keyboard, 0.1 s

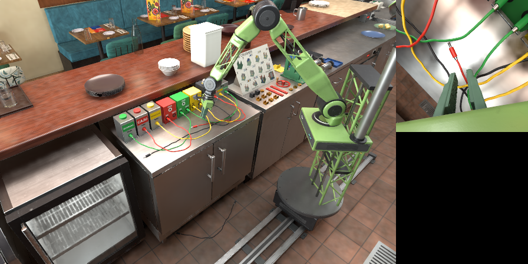R 20 984 1415, -25 96 -10, -20 5 98, 21. Base. Camera 1913, -1 61 79, 100 1 0

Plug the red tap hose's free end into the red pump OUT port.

> a12 f3 s7 q2 j2
